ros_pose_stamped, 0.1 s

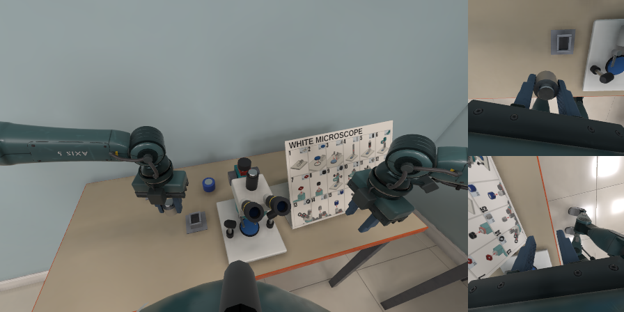R 371 -297 184, 0 1 -100, -96 -27 0, 37. L 399 177 175, 0 1 -100, 1 -100 -1, 35. Base. Camera 113 2 614, 75 2 -66, 2 -100 0
right_pose: {position: {x: 0.3709, y: -0.2974, z: 0.1845}, orientation: {x: -0.795, y: 0.606, z: 0.004, w: 0.005}}
right_gripper: {position: 0.0366}
left_pose: {position: {x: 0.3992, y: 0.1774, z: 0.1746}, orientation: {x: -1.000, y: -0.004, z: 0.002, w: 0.003}}
left_gripper: {position: 0.0352}
base: {forward: 0.0000, left: 0.0000, turn_left: 0.000}

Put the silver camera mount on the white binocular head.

right_pose: {position: {x: 0.3706, y: -0.2974, z: 0.1842}, orientation: {x: -0.795, y: 0.606, z: 0.004, w: 0.005}}
left_pose: {position: {x: 0.4097, y: 0.1308, z: 0.2140}, orientation: {x: -1.000, y: -0.004, z: 0.001, w: 0.000}}
left_gripper: {position: 0.0000}
